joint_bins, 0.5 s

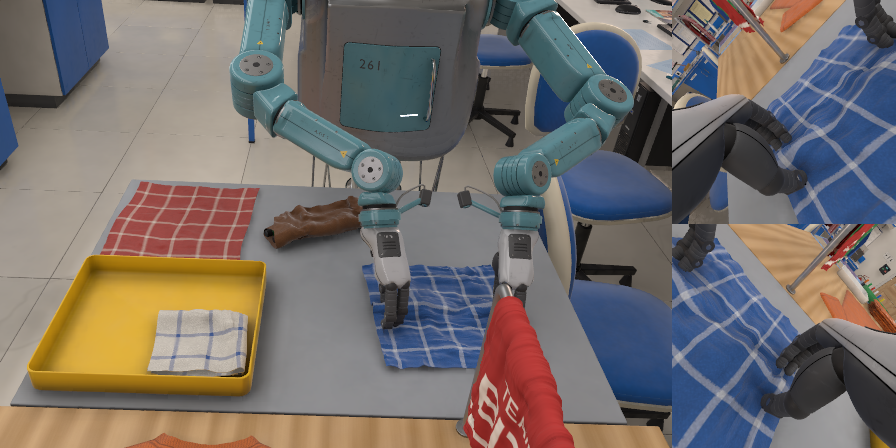R joints 81 7 -91 61 43 -56 60, 642 -11 15, 0 0 -100, 99 14 0, 36, tips 15 19 124, 21 70 125, 4 71 125. L joints 70 31 -75 80 36 -60 54, 633 171 15, 1 0 -100, -100 3 -1, 36, tips 15 -19 124, 21 -70 126, 4 -70 125. Torso joints 270. Base. Camera 1390 -118 685, -83 2 -56, -1 100 5

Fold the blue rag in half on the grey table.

128 124 129 118 131 132 121 56 129 132 128 128 121 128 128 123 128 129 125 129 121 130 130 124 51 128 123 128 128 135 128 128 134 128 128 128 128 128
